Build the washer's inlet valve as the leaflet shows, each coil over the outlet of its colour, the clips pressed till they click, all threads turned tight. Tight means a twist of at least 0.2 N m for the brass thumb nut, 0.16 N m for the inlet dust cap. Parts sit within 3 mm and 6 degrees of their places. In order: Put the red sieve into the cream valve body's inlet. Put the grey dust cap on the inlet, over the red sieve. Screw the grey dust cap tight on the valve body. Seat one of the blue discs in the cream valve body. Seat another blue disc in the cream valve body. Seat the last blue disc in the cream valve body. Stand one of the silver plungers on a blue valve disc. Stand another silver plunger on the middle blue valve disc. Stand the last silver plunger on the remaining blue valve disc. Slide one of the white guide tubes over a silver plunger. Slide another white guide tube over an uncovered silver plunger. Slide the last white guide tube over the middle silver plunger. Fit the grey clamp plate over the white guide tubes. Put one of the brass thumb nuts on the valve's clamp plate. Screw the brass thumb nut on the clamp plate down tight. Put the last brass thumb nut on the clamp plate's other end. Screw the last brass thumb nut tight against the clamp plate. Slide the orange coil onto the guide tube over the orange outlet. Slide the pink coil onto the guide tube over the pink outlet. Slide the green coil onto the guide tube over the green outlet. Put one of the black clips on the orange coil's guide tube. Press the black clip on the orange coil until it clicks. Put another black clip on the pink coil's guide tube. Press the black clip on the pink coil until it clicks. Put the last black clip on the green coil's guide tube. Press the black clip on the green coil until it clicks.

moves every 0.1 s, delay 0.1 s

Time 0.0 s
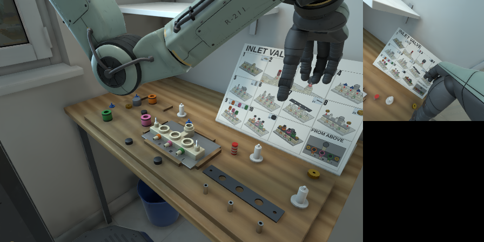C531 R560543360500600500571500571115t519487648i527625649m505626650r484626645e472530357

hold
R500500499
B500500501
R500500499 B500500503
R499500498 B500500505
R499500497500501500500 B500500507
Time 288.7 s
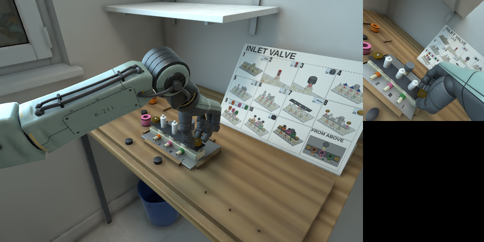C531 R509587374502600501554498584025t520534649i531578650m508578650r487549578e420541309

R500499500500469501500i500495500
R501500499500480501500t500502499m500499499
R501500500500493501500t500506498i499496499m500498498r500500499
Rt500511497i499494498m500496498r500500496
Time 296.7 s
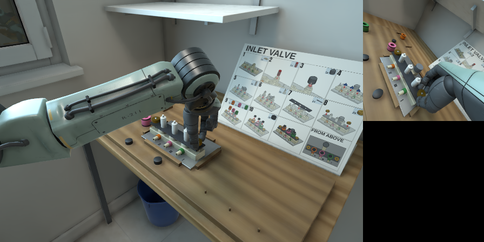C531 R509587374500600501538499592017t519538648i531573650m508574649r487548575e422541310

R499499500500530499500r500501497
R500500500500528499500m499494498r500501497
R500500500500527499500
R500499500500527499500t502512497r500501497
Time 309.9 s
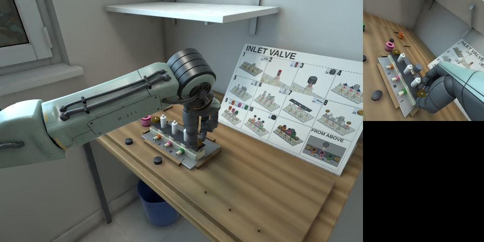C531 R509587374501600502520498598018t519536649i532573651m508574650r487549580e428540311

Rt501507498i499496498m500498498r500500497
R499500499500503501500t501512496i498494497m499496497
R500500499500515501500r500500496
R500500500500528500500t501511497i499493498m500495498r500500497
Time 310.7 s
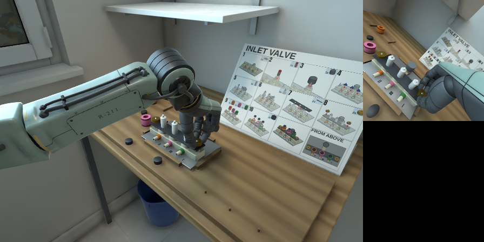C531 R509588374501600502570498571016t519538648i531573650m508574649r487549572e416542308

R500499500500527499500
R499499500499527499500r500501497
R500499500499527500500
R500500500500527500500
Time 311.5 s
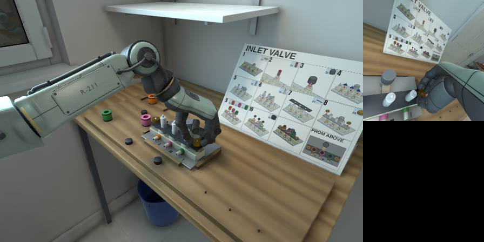C531 R509588374502600500600498498016t519538648i532573650m508574649r487551568e416541312

R500499500499512500500
hold
hold
Rt501509498i498494498m500496499
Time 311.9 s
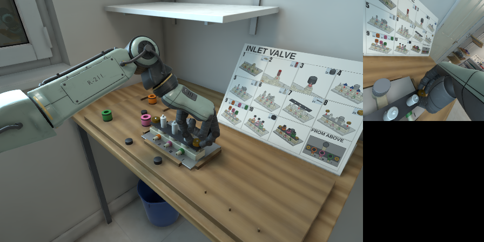C531 R509588374502600499598498481016t519538648i532573650m508573649r487551568e418541315

R500499499500497500500t500503499i499498499m500498499
R500499499500486500500t500499500i500501500m500501500
R499500499500474500500
R499499499500470500500i500501500m500501500
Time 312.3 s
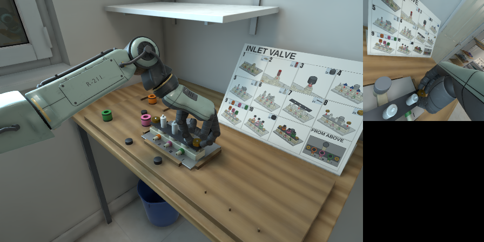C531 R509588374502600499600498502019t520536648i531574650m508574649r487551568e415541311

R500500499501471500500t500499500i500501500m500501500
R500500500501472500500t500498500i500501500m500502500
R500500500500473500500m500502500
R500500500501473500500
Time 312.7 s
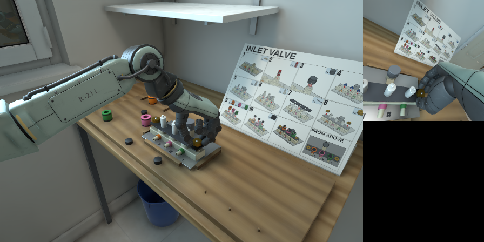C531 R509587374502600500592498540022t519535648i531576650m508576649r487551568e413542308

R500500500501473500500t500501500
R500500499500473500500t500501500i500502500m500501500r500498505
R500500499500472500500t500500501r500499506
R500500500500472501500i499498500m500500501r500498511
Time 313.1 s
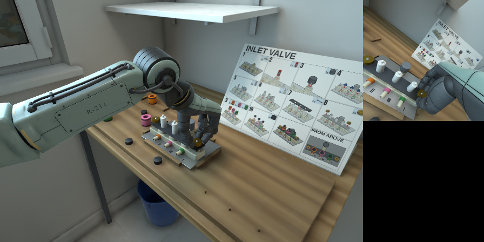C531 R509587374502600501562498578023t519535648i532577650m508578650r487550572e417541308

R501500500500470501500t500503500i499494499m500496500
R501500500500468501500t500506500i499494500m500495500
R500500499500474500500t500506500i500496500m500494500
R500500499500487500500t500504499i500498499m500499499
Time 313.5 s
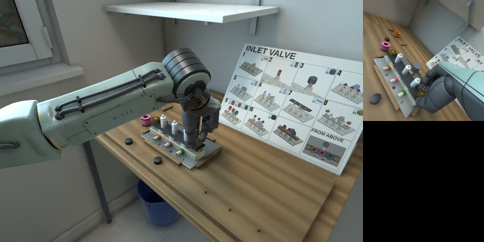C531 R509587374501600502523498597018t520536650i531574651m508574650r487549580e427540311

R500500500500497501500t500508497i499496498m500498498r500500497
Rt500513495i499494497m499496497r500500496
R500500500500507501500t500513496i499493498m499495498
R500500500500521500500r500500497
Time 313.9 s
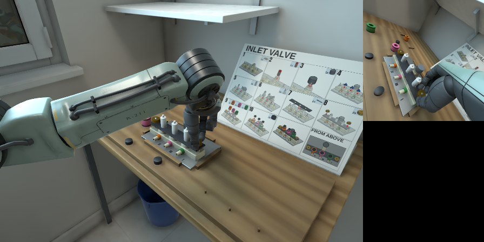C531 R509587374500600502522498598017t520537648i531574650m508574649r487549577e427540311

R499499500500530500500m500495498r500500497
R499499500500531499500r500500497
R500500500500530499500m500494498r500500497
R500500500500529500500r500501497
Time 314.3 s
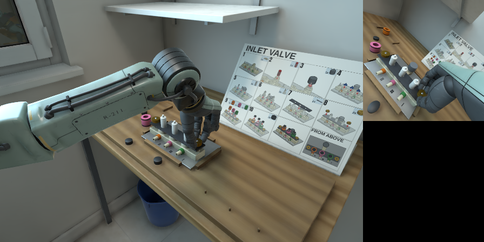C531 R509588374501600502561498579017t519538648i531573650m508575650r487549573e416541308

R500499500500527500500
R500500500499527499500t502512497r500501497
R500500500499527499500
R500499500500527500500
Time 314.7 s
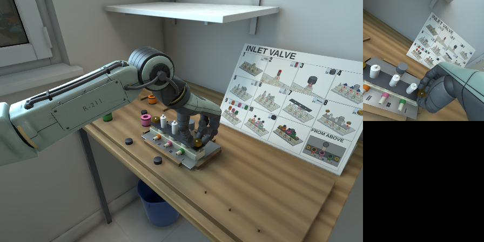C531 R509588374502600501591498542017t519538648i531573650m508575650r487550569e413542308

R500500499500527500500r500502499
R500500500500528500500
R500500500500530500500
R500500499499530500500t502510497m500495498
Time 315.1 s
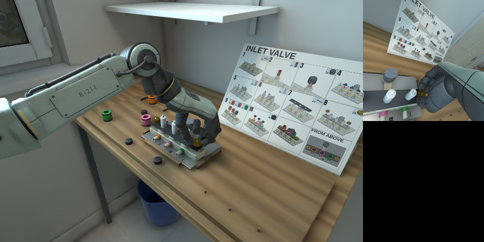C531 R509588374502600501600498499017t519538648i531573650m508574650r487552568e415541311

R500499499499520500500t501504499i499498499m500498499
R500500499500506501500t499500500i500501500m500501500
R500500499500489501500t499500500
R499499499500476500500t500499500i500501500m500501500
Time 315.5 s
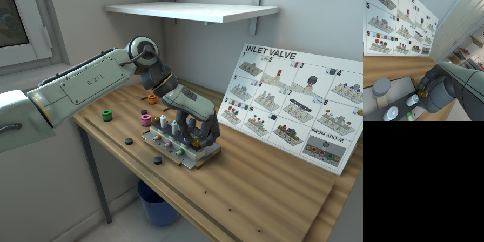C531 R509588374502600500599498489020t519536649i531574650m508575650r487552568e417541313

R500499499500470500500i500501500m500501500
R500500500500470500500t500498500i500502500m500503500
R500500501501471500500t500499500m500502500
R499500500501472500500
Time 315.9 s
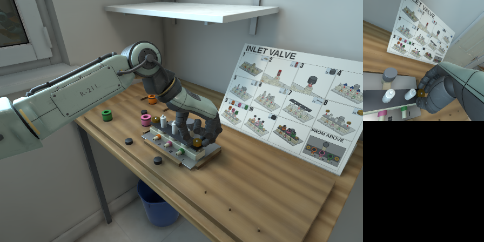C531 R509588374501600500595499533023t519535649i531577650m508578650r487552568e413542308

R500499500501472499500i500501500r500498504
R501499500501473499500r500497508
R501499500501473500500
R500500500500472500500t500499500r500499506
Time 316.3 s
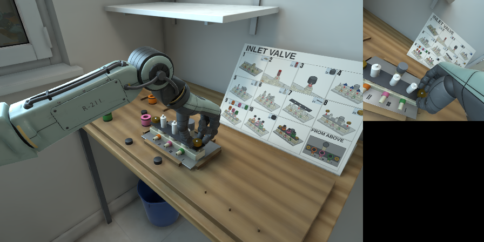C531 R509587374502600501573498569024t519535649i531578650m508578650r487549575e415542308

R500500500500472500500t500501500i499499500r500499505
R501500500501470501500t500504500i499495500m500496500
R501500499501468501500t500505500i500494500m500495500
R501499499500471501500t500505500i500494500m500495500
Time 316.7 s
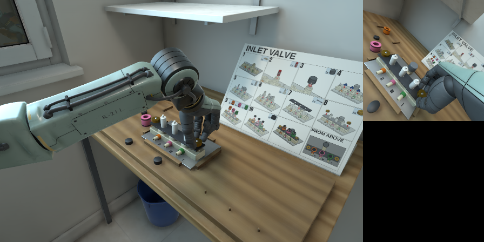C531 R509588374501600502539498592019t519536649i531575650m508576650r487548580e424540310

R500499500500484501500t500503499i500498499m500499499
R500500500t500507497i499497498m500497498r500501497
Rt500510497i499496498m500496498r500500496
R499499500500505500500t500508498i499496499m500497499
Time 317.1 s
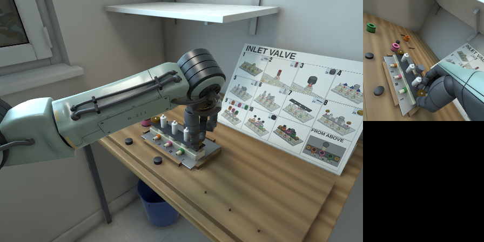C531 R509588374500600502520498598017t520538648i531573650m508575650r487549577e428539311

R499499500500518500500t500508498m500496499r500500497
R499500500500529500500r500500497
R500499500500532500500r500500497
R499499500500530499500t501510498i499495499m499495498r500501497
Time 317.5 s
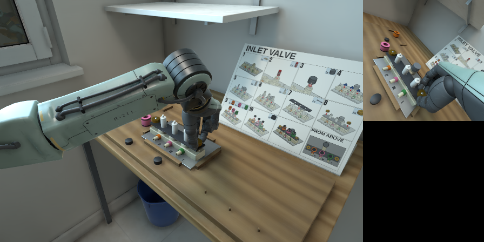C531 R509588374500600502554498584017t519538648i531573650m508575650r487548573e419541309

R500500500500529499500t502511497i499494498m499494497r500501497
R500500500500528500500r500501497
R500499500499527499500t502511497r500501497
R500499500499526499500
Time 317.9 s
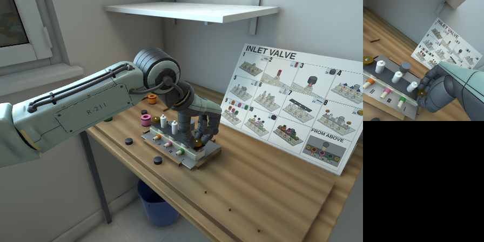C531 R509588374501600501585498553015t519539648i531573650m508574649r487550569e413542307

R500499500500527500500r500501498
R500499500500528500500
R500499500500528500500
R500499500500529500500
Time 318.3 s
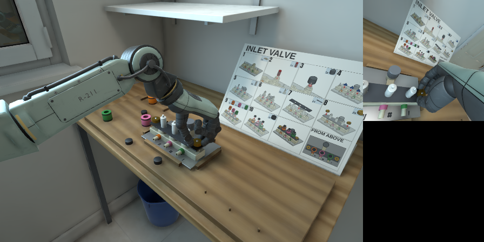C531 R509588374502600501599498513015t519539648i531573650m508574649r487551568e414542309

R500500500499530500500m500496499r500501500
R501499500499522500500t501505499i499497499m500498499
R500499499500509500500t499500500i500501500m500501500r500499500
R500499499500493500500t500499500r500499500
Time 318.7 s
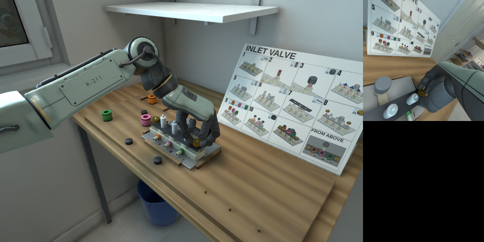C531 R509588374502600500598498481017t519538649i531573650m508575649r487551568e417541314

R500500499500478500500i500501500m500501500
R500500499500471500500i500501500m500501500
R500500499500470500500t500499500i500502500m500502500
R500500500500471500500i500502500m500502500
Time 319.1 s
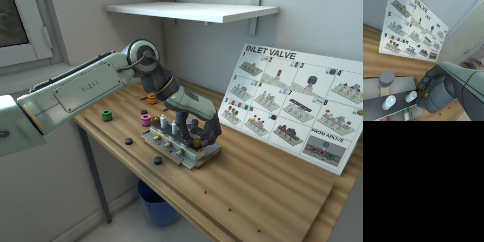C531 R509588374502600500599498514020t520536649i531576650m508576649r487550567e414542309

R500500500501471500500t499499499m500501500
R500499500501472500500
R500499500501473500500t500499500i500501500r500499504
R500500500501473500500r500499506
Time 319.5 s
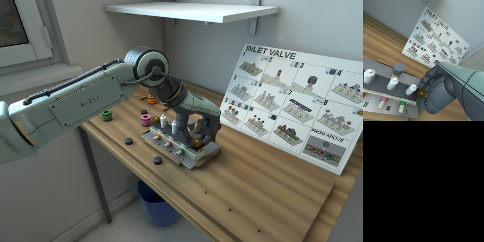C531 R509587374502600500584498555023t519535648i531577650m508577649r487550568e414542307

R500500500501472500500m501501501r500498509
R501500500500472500500r500499507
R501500499500471500500t500503500i499496500m500498500r500500506
R500500500500469501500t500505500i499494500m500495500r500500503
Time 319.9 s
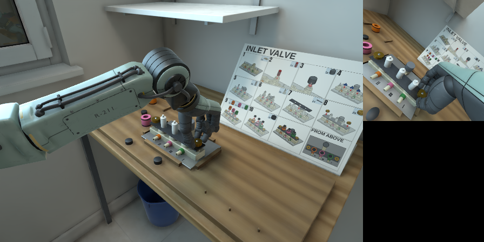C531 R509588374502600501553498585024t519534648i531578650m508578650r487548578e420541309

R500500500500470501500i500494500m500495500
R501499500500481501500t500499500i500499500m500495500
R500500500t500504499i500497499m500499499
Rt501510497i499495498m500498498r500500497
